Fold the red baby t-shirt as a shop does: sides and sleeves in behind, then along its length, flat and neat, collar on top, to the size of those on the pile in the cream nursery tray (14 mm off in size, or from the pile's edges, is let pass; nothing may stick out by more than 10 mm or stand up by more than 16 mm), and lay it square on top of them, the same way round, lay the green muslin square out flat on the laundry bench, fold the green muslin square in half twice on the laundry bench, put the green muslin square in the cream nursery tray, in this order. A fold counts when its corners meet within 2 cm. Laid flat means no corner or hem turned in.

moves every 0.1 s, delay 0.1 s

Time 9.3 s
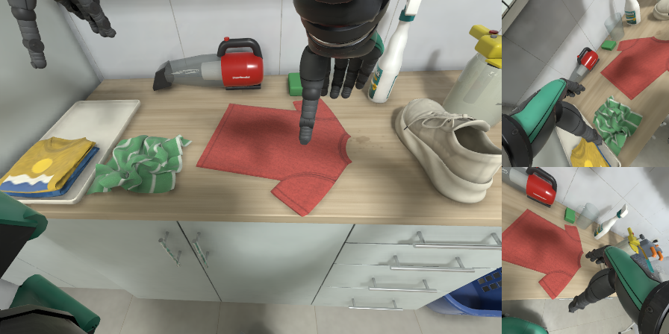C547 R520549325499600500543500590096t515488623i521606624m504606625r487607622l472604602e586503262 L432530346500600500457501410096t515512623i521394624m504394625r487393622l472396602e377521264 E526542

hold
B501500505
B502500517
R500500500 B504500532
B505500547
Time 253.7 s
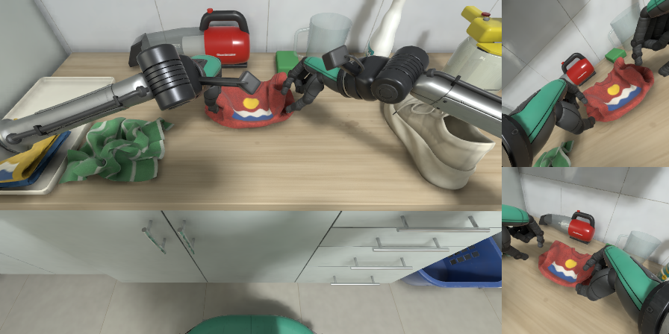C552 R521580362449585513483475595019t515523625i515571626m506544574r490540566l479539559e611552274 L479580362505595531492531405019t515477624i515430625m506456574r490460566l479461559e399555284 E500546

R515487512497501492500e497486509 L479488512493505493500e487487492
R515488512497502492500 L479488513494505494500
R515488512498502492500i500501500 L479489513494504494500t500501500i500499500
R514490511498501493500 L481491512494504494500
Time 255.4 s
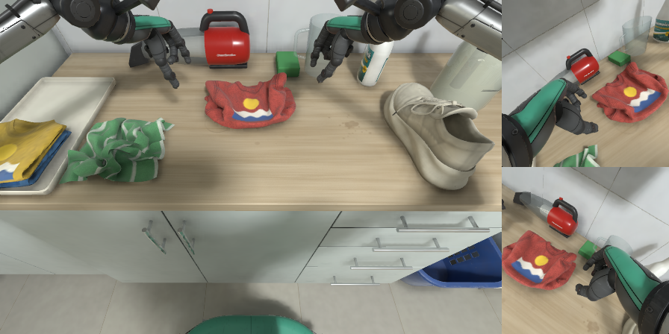C552 R535570374472596509483486597020t515523625i515571626m506544574r490540566l479539559e607544281 L460570373527596509483514402055t515497626i518409627m504445608r490460566l479461559e391547280 E500546

Li505490497m502464508
Li503496499m502480501
hold
hold
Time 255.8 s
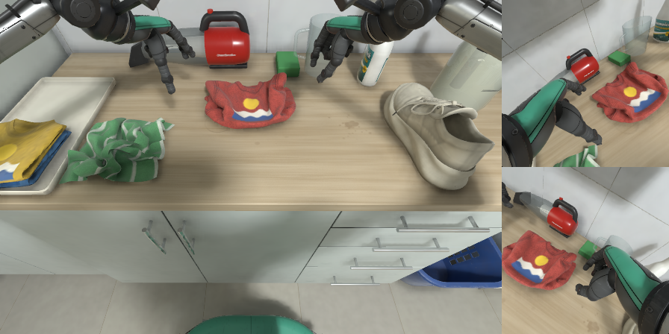C552 R535570374472596509483486597020t515523625i515571626m506544574r490540566l479539559e607544281 L460570373527596509483514402096t515512623i524396625m506396625r490460566l479461559e392547280 E500546

Rt500496500i500505501m500499504
Rt500486501i502516501m499502520
Rt500474501i505526501m498523542
Rt500470498i507527498m500555545
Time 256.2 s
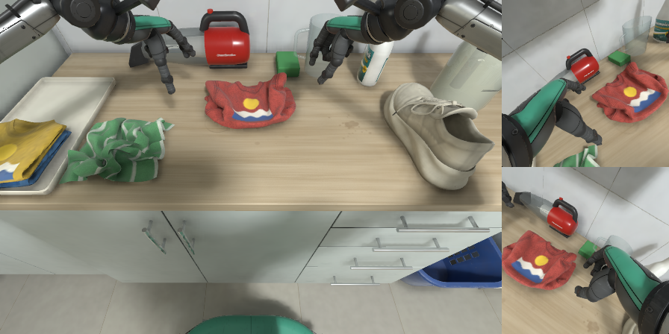C552 R535570374472596509483486597033t515515626i516582627m506543587r490540566l479539559e607544281 L460570373527596509483514402096t515512623i524394624m507394626r490460566l479461559e391547280 E500546

Rt501478497i506519497m501554530
Ri504508498m502540509
Rm501518500
hold
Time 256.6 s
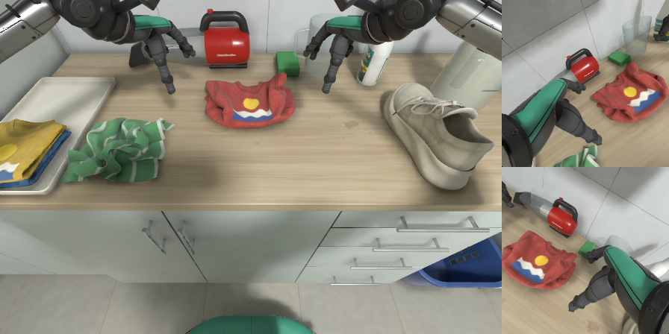C552 R535570374472596509483486597096t515488623i523605625m506601626r490540566l479539559e607544281 L460570373527596509483514402096t515512623i524394624m507394626r490460566l479461559e391547280 E500546

Ri500499500m500501499 Lt500499501i500502501m500502500
R499500503499500499500t500502501m500499500 L502501503
R497501506499501499500t500504501i500498500m500498500 L503502506499499500500t500497501i500502501m500503500
R496502507499501499500t499507502i500501500 L504503508498498501500t500495502
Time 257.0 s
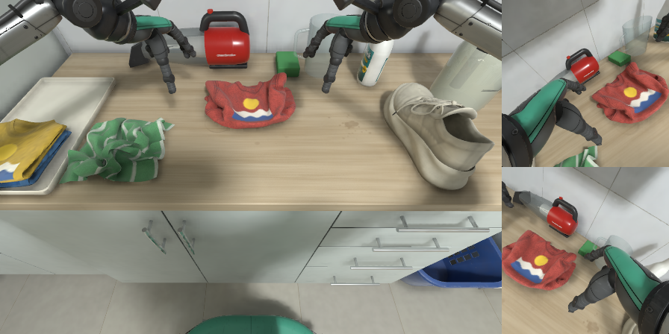C552 R535570375473596508483487598096t515488623i523600626m506605625r490540566l479539559e607544282 L461571374527596508483514402096t515511623i524396625m507395626r490460566l479461559e392547280 E500546

R496502508498501499500t500512503i501500500m500496501r500500499l500500499 L504503509t500490503i500504501m500504500r500500498l500500499
R496502509t500504500i501501499m500495500r500500501l500500501 L505504509499498501500t500497500i500504500r500500501l501500500
R495502509499501500500t500502499 L504504510499498501500t500497500i500502500m500504500r500500501
R495502510498502499500i500501499m500496500r500500501 L505504510498498501500i500499499m500504500r500500501l500500501
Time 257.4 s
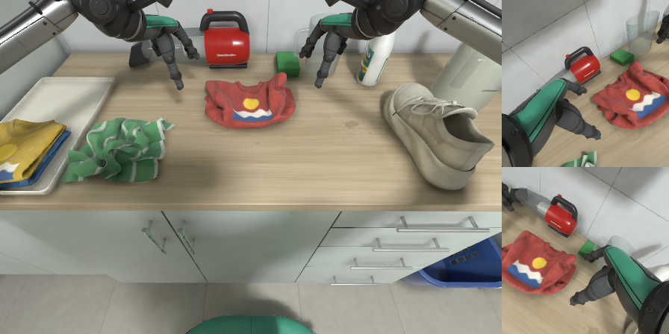C552 R533571378474596506484489598086t515498625i524597627m506600626r490540566l478539559e603544285 L462572378526596507486511402087t515504625i523403627m506399626r490460566l479461559e396547284 E500546

R495503510498502499500t500503500i500500499m500495500 L506505510498498501500t500497499i500499498m500504499
R495503510498501499500t500505500i500497498 L506505511498498501500i501503498m500504500
R495503511498502499500t500505500m500496500 L506505511498498501500t500497500m500505500
R494503511499502499500t500504500i500510497m500495500 L505505510499497501500t500495500i500506499m500505500
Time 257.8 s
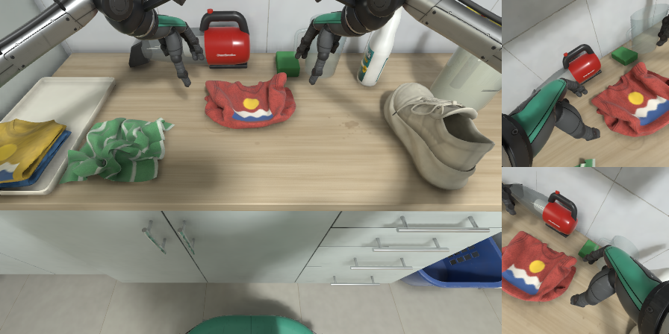C552 R531573383475597504486493599078t515501625i523592627m506595626r490540566l478539560e598544289 L465574383525597504488507401080t515501624i524407626m506404625r490460566l478461560e401548288 E500546

R494504511499502499500t500504500m500493500 L505505510499497501500t500494500i500504500m500507500
R494504510498502499500t500505500m500495500 L506505510498498501500i500505500
R494504510498502498500i500502500m500495500 L505505510498498501500t500495500i500505500m500505500
R494504510498501499500t500504500m500495500 L505505509498498501500t500495500m500505500
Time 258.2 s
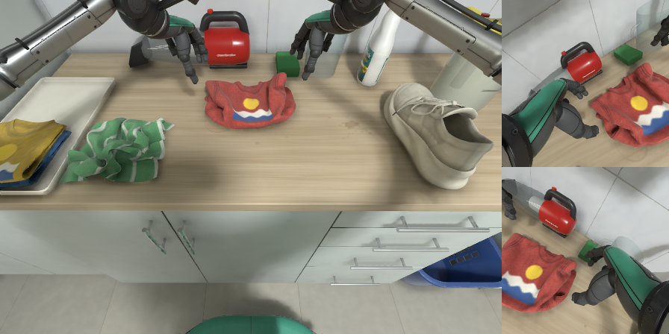C552 R529575387477597501489496599075t515506624i523604625m506589626r490540566l478539560e592543293 L467577387523597502492504400068t515495624i524412625m506411625r490460566l478461560e406548292 E500546

R494503510499501499500t500504500m500495500 L505505508499498501500t500495500i500505500m500505500
R494503510499501499500t500504500m500495500 L505506508499498501500t500496500i500505500m500505500
R494504509499501499500t500504500m500495500 L504505508499498501500t500496500i500505500m500505500
R494505509499501500500t500503500m500496500 L505505508499498500500t500496500i500504500m500505500
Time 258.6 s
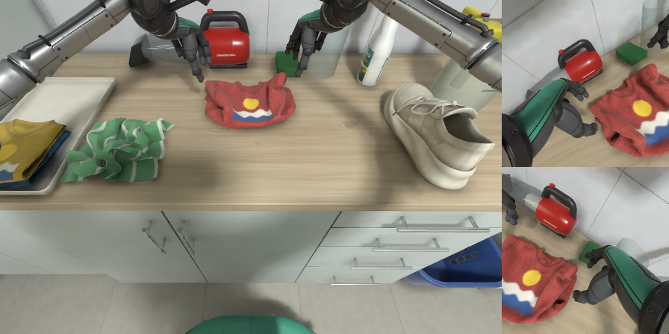C552 R526576392478598499490499600068t515510624i523604625m506583626r490540566l478539560e586543297 L469580391522598500495501400057t515490624i524418625m506417625r490460566l478461560e412547295 E500546

R494504508499501500500t500503500m500495500 L505505507499499500500t500496500i500505500m500505500
R494504508499501500500t499503500 L504505506499499501500t500496500m500504500
R495504508499501499500m500496500 L504504506499498501500t500496500i500504500m500504500
R496504507499501499500t500503500 L504504506499498500500t500496500m500503500
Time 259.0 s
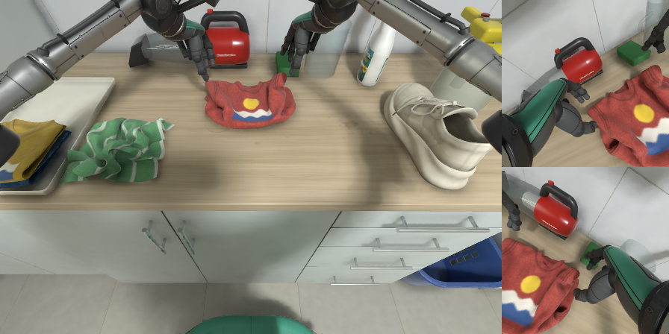C552 R523579395478598497492501600062t515514624i523604625m506577626r490540566l478539560e580543299 L471582394521598498497499400047t515485624i524424625m506423625r490460566l478461560e416547297 E500546

R495503506m500498500 L504504505499499500500t500498500
R495503506499501500500t500503500 L503504504499499501500t500491499i500505499m500505499r500500498l500500498
R496503506m500498500 L503504504499499501500t500496500i500503500m500503500r499500500l501500500
R496503505499501499500t500503500 L502504503499499500500t500496500r500500499
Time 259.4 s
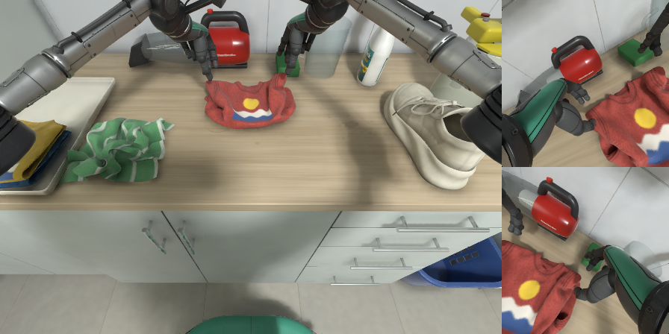C552 R521580398479598496493503600058t515516624i523604625m506575626r490540566l478539560e575542301 L472584396521598497499497400036t515479624i524428625m506427625r490460565l478461559e421547299 E500546

R496503504m500498500 L503503503499499500500t500493499i500504500m500504499r500500498l500499498
R496503503t500502500 L502502502499499500500t500499500i500501500m500501500r500500501l500500501
R498503503500501500500t500502500 L501502502t500494499i500504499m500504499r500500499l500500499
Rt500502500 Lt500503501i500499500m500499501r500500502l500500501
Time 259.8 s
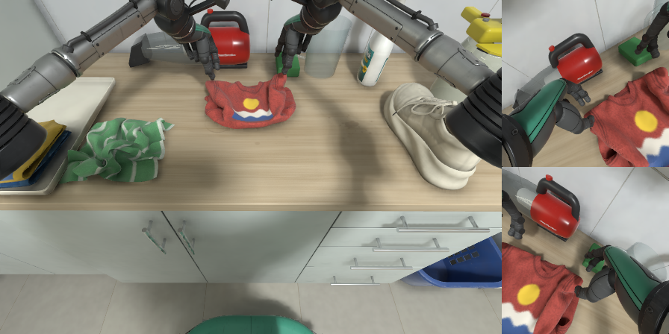C552 R520582400479598495494504600054t515519624i523604625m506573626r490540566l478539560e570542302 L473586397521598495500495400029t515474624i524430625m506430625r490460565l479461559e424547300 E500546

Rt500499499i500499500m500499499l501500499 L501500500
Rt500505499i500496501m500496499r500500498l501500498
Rt500501500i500496500m501500500r499500500l500500499 Lt500502500m500499500
Ri500492500
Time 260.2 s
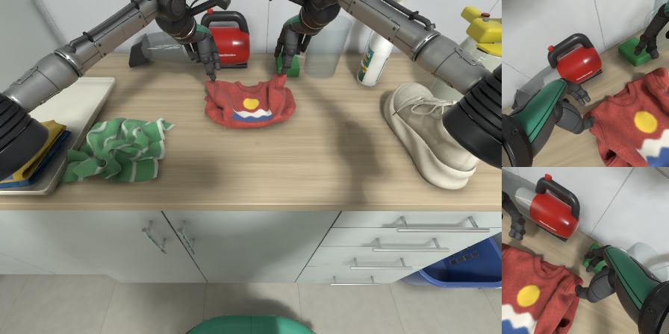C552 R520582400479598495494504600049t515521624i523601626m506571625r490540565l479539559e569542302 L474586398521598496500496400032t515476624i524430625m506430625r490460566l478461559e424547300 E500546

Ri500489500r500500501l500500501
Ri500489500m500501500
Ri500489500
Ri500489500
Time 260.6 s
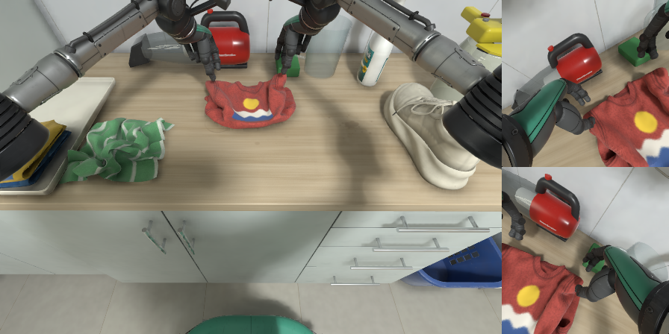C552 R520582400479598495494504600044t515521624i523588626m507572625r490540566l479539560e569542302 L474586398521598496500496400033t515477624i524430625m506429625r490460566l478461559e424547300 E500546

Ri500489500
Ri500489500
Rt500506499i500499499m500497499r500500499l500500499
Rt500499500i500501500m499500500r499500500l500501500
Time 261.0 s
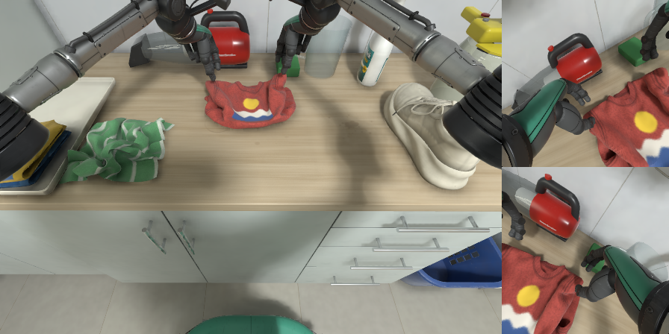C552 R520582400479598495494504600037t515521624i523575626m507572625r490540566l479539560e569542302 L474586398521598496500496400033t515477624i524430625m506429625r490460566l478461559e424547300 E500546

R500501500t500501500i500498500m500499500r499500500l501500500 L500501500
R500504500t500506499i500492500m500497500r500500498l500500499 L500504500
R499507500t500499500i500499500m500501500r501500500l501500500 L500507499e499500500
R499508500i500499500 L500509499e498500500
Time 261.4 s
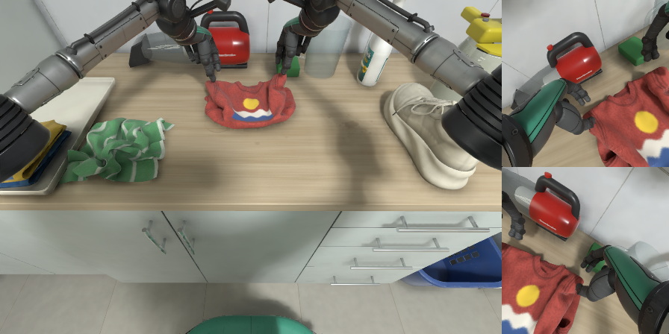C552 R520584401479598495494504600030t515525624i523572625m506570625r490540565l479539559e569542302 L474587398521598496500496400033t515477624i524430625m506429625r490460566l478461559e424547300 E500546

R500508500r500500501l500500501 L500509500
R500509499 L500510500
R500509499e501500501 L500510499
R500510499 L500510499
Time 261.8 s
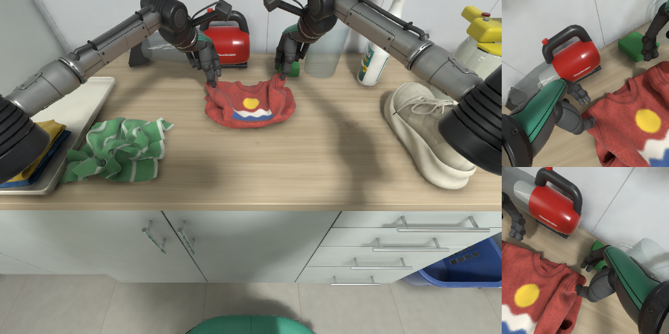C552 R520587400479598495494504600036t515521624i523573625m506572625r490540566l479539560e569544302 L474591398521598496500496400033t515477624i524430625m506429625r490460566l478461559e424548300 E500546

R501507500 L500508500
R500506500t500501500i500499500 L500506500t500499500m500501500
R500504500t500503500i500498500m500499500 L500504499t500497500i500501500
Rt500501500i500499500m500500501 L500502498t500499500i500499500
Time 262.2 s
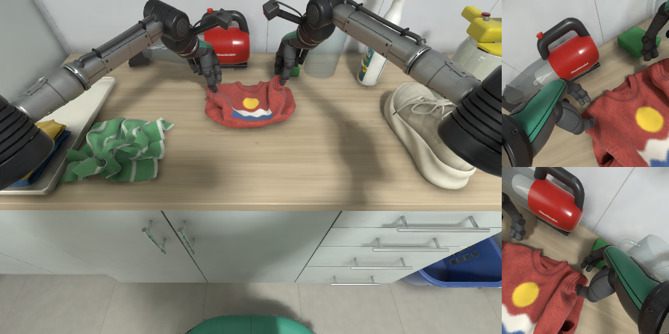C552 R520591400479598495494504600035t515522624i523572625m506572625r490540566l478539560e569544302 L474595397521598496500496400032t515477624i524430625m506430625r490460566l478461559e424549299 E500546

Rt500501500i500499500m500498500 L500500498t500499500i500499500
Rt500506499i500496499m500497499r500500499l501500499 L500500498t500493499i500503500m500503499r500500499
Rt500502500i500496500m500496500r500500501l501500500 L500500498t500497500i500503500m500503500r501500500
R500500499t500503500i500495500m500496500r500500501 L500500498t500496500i500504500m500504500r501500500
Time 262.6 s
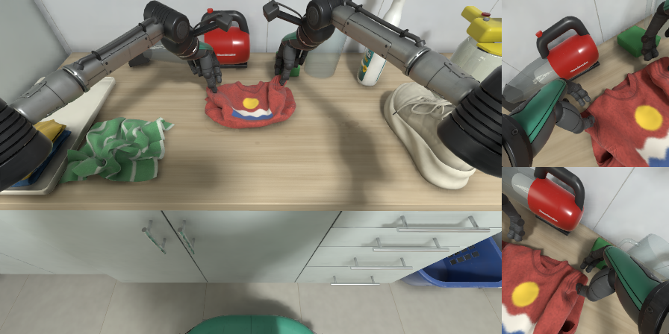C552 R520591400479598495494504600029t515526624i523569625m506570625r490540566l479539559e569544302 L474595397521598496500496400026t515473624i524431625m506432625r490460566l478461559e424550299 E500546

Rt500502501m500496501r500500501 L500499497t500498500i500504500m500504500r500500501
Ri500495500m500495500 Lt500497500i500504500m500504500r499500500
Rt500504500i500495500m500495500 L500500498t500497500i500504500m500504500
Rt500505500i500495500m500495500 L500500498t500497500i500504500m500504500
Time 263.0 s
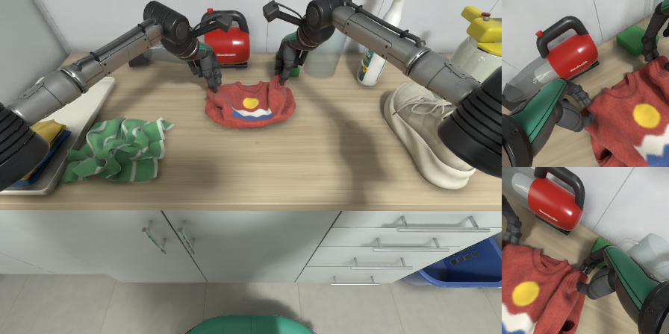C552 R520591400479598495495504600021t515528625i523564625m506565625r490540567l479539560e569545302 L474595396521598496500496400018t515469624i524436625m506436625r490460566l478461559e423550299 E500546

Rt500505500i500496500m500495500 L500500498t500497500i500504500m500504500
R500499499t500504500i500496500m500495500 L500499498t500497500i500504500m500504500
Rt500505500i500496500m500496500 L500499498t500497500i500505500m500504500
Rt500503499i500498499m500498499r500500499 L500499498t500497500i500505500m500504500
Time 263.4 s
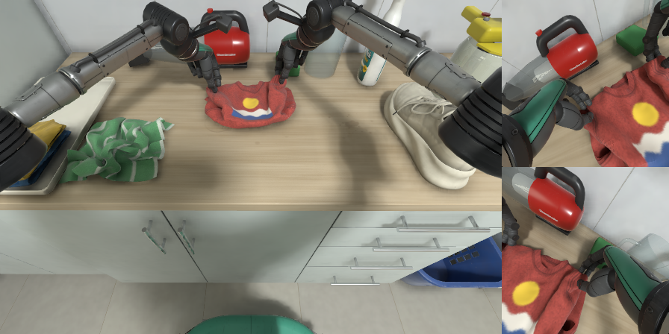C552 R520591400479598495494504600010t515533625i523559625m506559625r490540567l479539560e570545302 L474595395521598496500496400010t515466624i524440625m506441625r490460566l478461559e422550298 E500546

Rt501511496i499495498m500495497r500500497l500500498 L500500498t500497500i500505500m500504500
Rt501518494i499492497m500491496l500500497 L500500498t500497500i500505500m500504500
Rt501518493i499491497r500500497 L500499498t499497500i500505500m500505500
Rr500500497l501500497 L500499499t499496500i500505500m500505500
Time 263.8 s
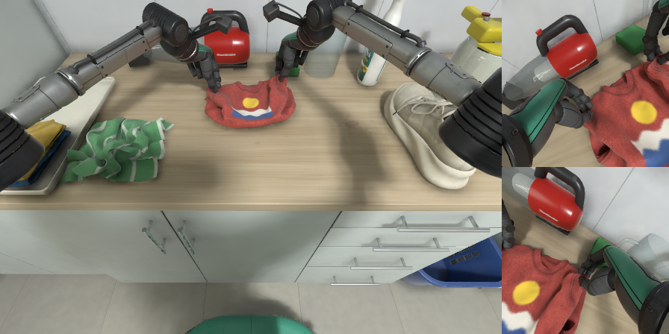C552 R520591400479598495494504600000t516540623i523555624m506554623r490540564l479539557e570545302 L474595394521598496500496400001t516462624i524446626m506446625r490460566l478461559e421550298 E500546

Rm499494497r500500497 Li500505499m500505500
Rr500500497l501501498 Lt500496500i500505499m500505500
Rr500500497l500500498 Lt500496500
Rl500500498 Lt500494500
